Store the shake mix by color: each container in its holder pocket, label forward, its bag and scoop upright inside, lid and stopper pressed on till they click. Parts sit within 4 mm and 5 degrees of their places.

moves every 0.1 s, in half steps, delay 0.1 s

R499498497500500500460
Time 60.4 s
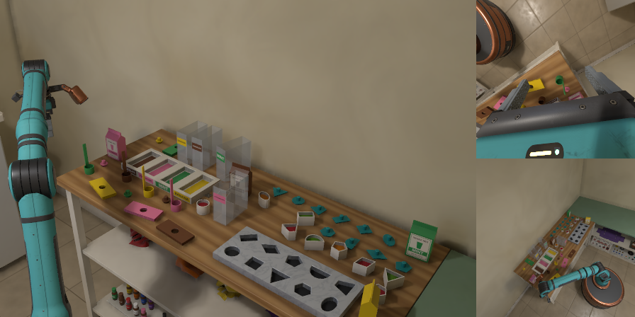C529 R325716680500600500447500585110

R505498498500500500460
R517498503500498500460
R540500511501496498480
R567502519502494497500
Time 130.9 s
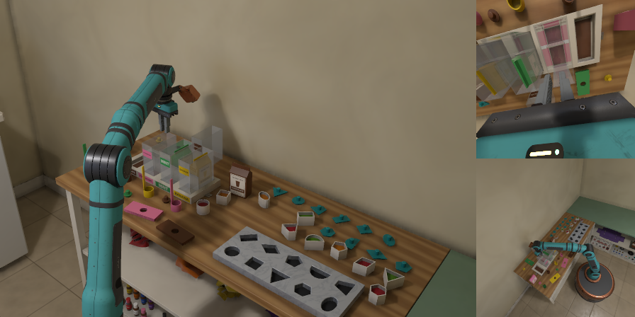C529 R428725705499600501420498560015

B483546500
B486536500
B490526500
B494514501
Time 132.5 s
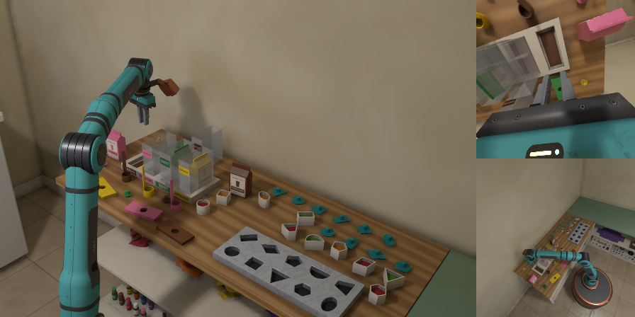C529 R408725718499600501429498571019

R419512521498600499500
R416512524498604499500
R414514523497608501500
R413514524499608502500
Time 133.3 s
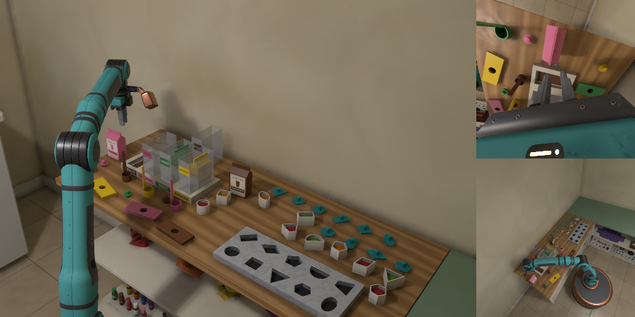C529 R384730726500600501528499596019

R452506512499560502500
R471502507500536500500
hold
R494498499
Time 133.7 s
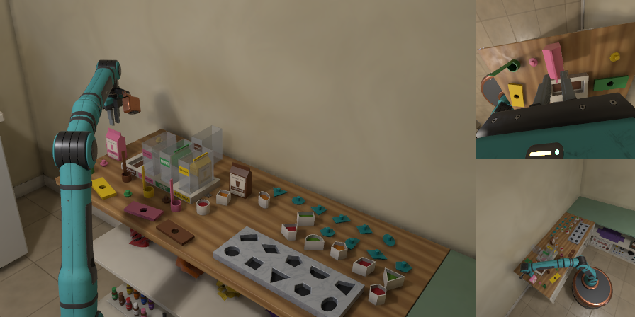C529 R376731728500600500556500583019

hold
hold
hold
R499508497
R497520496500498500500
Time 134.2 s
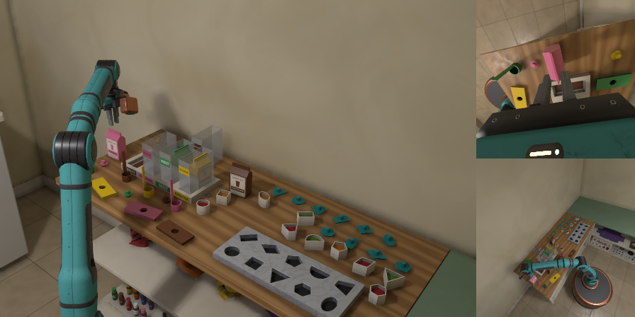C529 R376732728500600500558500581019

R497540496
R497554496
R499554497
R499544497
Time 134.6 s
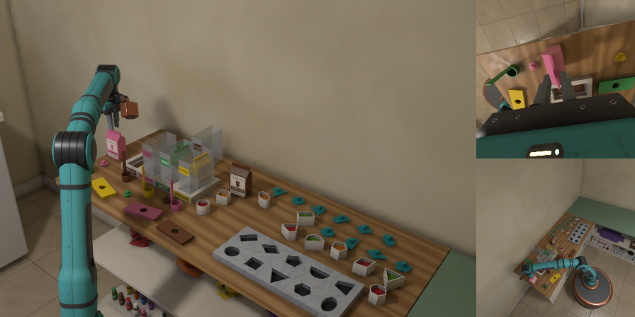C529 R376739728500600500558500582019

R499526497
hold
hold
R499498497500500500496
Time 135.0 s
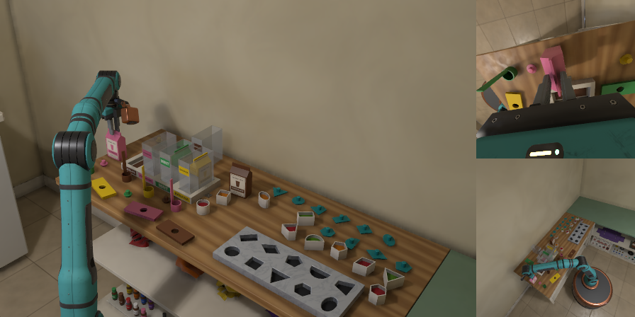C529 R376742728500600500558500582019

R499498497
R499498497500500500496
hold
R499496497502500501497
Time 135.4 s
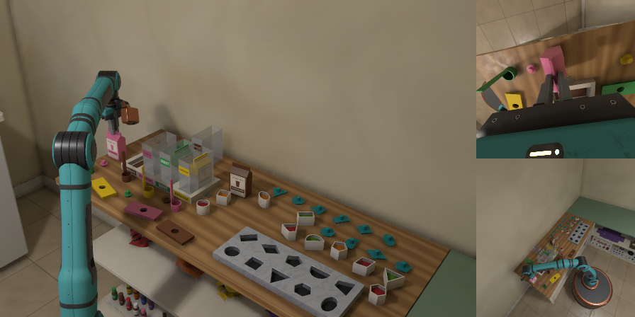C529 R376743728500600500558500582011

hold
R499498497500500500497
hold
R499498497
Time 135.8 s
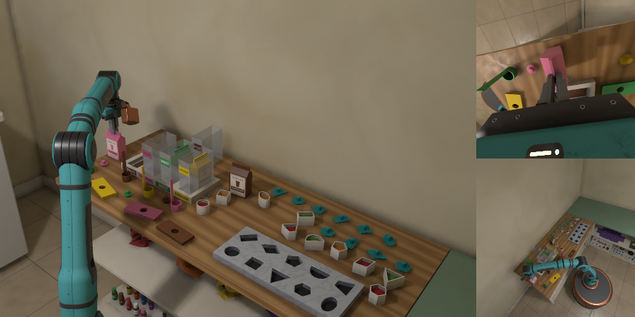C529 R375742728500600500558500582005

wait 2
R499486497500500500506
R500472496500498500500
R505440496500496500500
R512410491500490500500
R527382485500480500500
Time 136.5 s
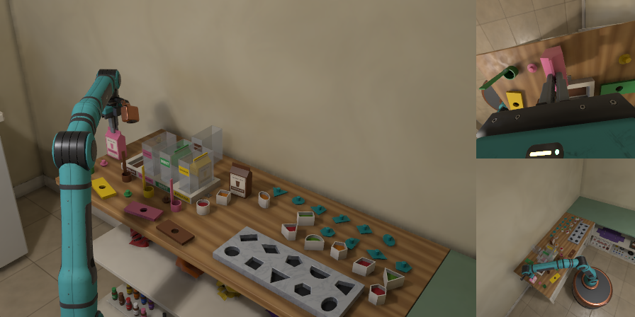C529 R376738728500600500557500582005

R543370476502466501500
R562368468502452501500
R578374459502440501500
R591384453501428498500
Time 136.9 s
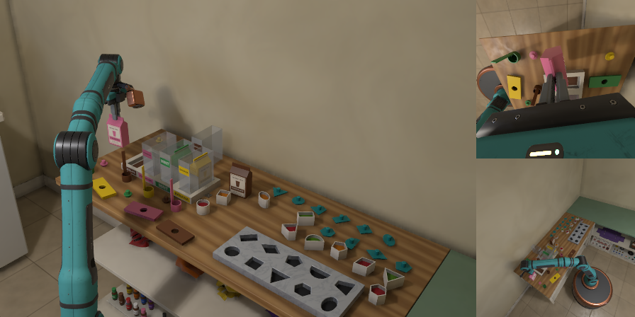C529 R382720725499600500541500591005

R600396449501420498500
R609406444501414498500
R613414442500410500500
R617416439500406500500
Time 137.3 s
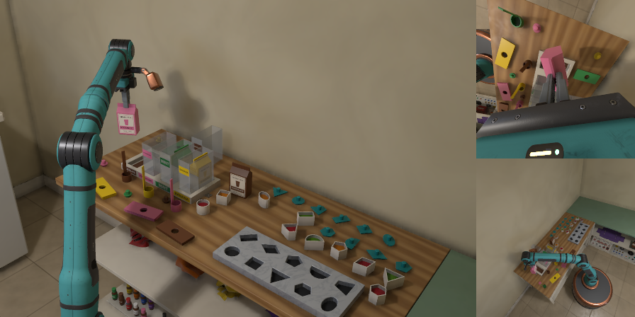C529 R398704718500600500501500600005

R617420439502406501500
R618424440503406499500
R616434441503408499500
R604456446501418498500
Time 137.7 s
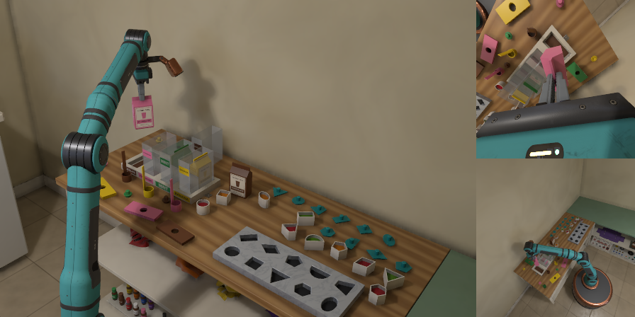C529 R416693709499600500453500588005

R587482455500430500500
R565516466500448500500
R543542476500464500500
R525550484
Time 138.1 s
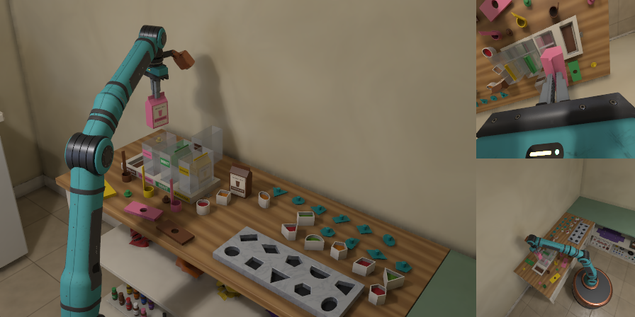C529 R429691703499600500425499566005

R510546490501490498500
R503530495
hold
hold
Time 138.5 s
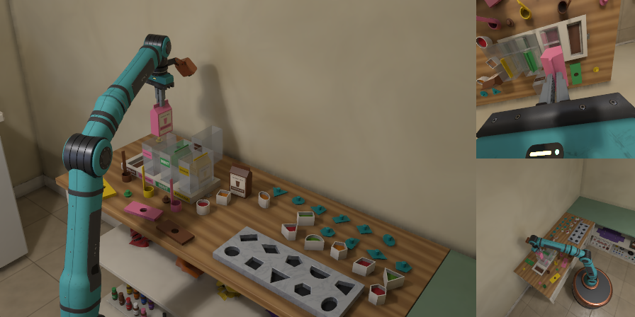C529 R431698702500600500421500561005

hold
hold
R500498496
R501502494
R501508494
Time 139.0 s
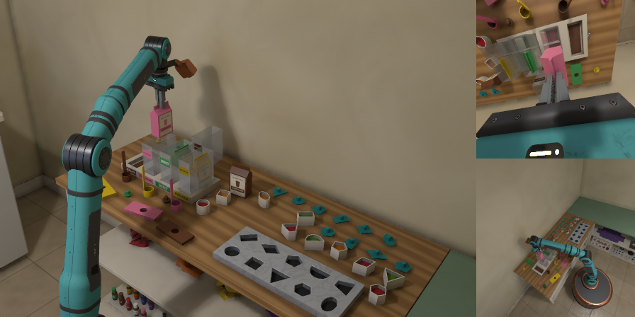C529 R431699702500600500421500561005

R501516494
R500526496
R499538497
R501554498
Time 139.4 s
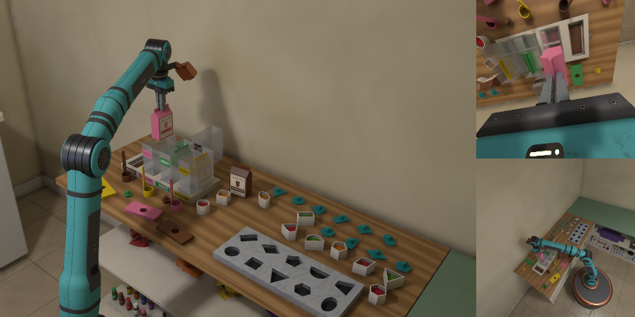C529 R432703701500600500421500561005

R502568501
R502580501
R503588502
R502594501
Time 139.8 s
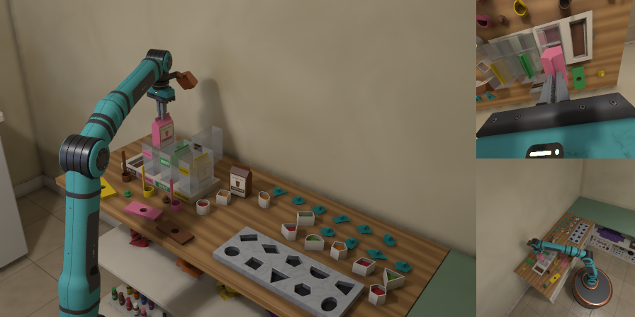C529 R432715702500600500421500561005

R501596498
R499594497
R497590496
R497574496
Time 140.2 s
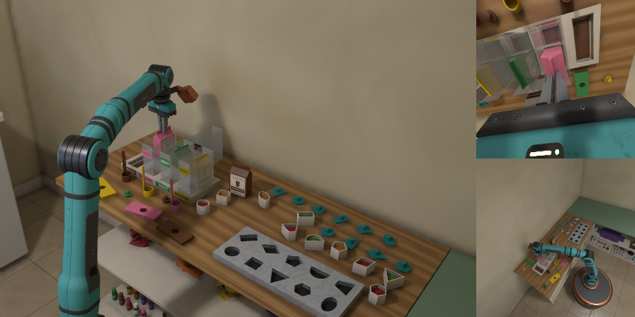C529 R432730702500600500421500561005

R497556496
R499536497
R499524497
R499514497
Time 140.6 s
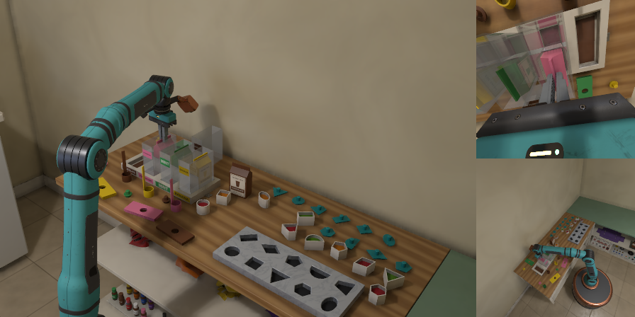C529 R432738702500600500421500561005

hold
hold
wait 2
R499498497500500500510
hold
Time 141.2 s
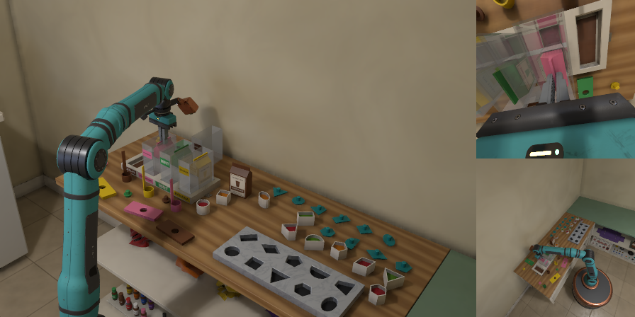C529 R432739702500600500421500561005

hold
hold
R499496497
R499486497
R499472497
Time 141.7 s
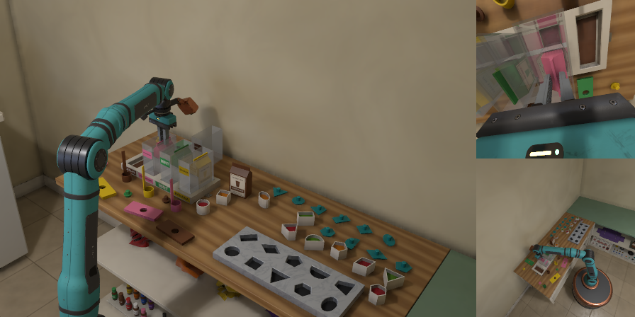C529 R432739702500600500421500561015

R500444496
R500418496500496500500
R497398485500486500500
R493392475500472500514
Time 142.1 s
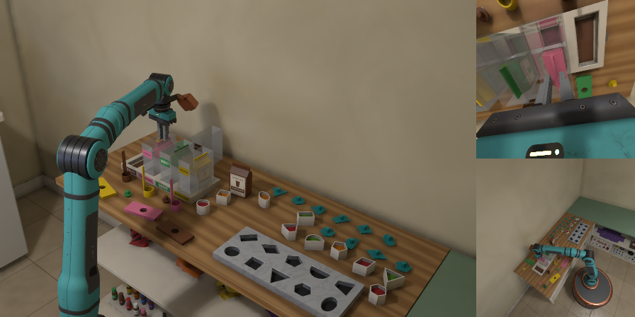C529 R432731702500600500420500560015

R488406456500452500500
R484428443500434500500
R480458429500418500500
R478480421500410500500
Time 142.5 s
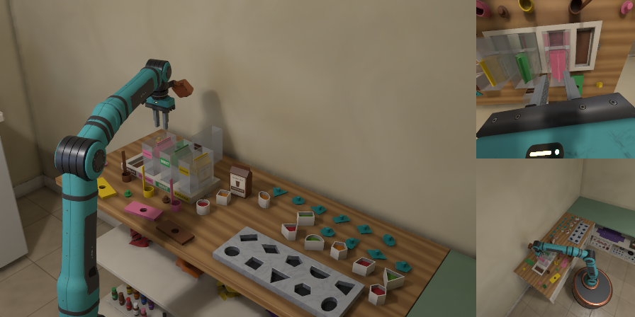C529 R430718696500600500408500539029

R477502418500404500500
R478514417502402501500
R478526417500402500500
R476532416500402500500
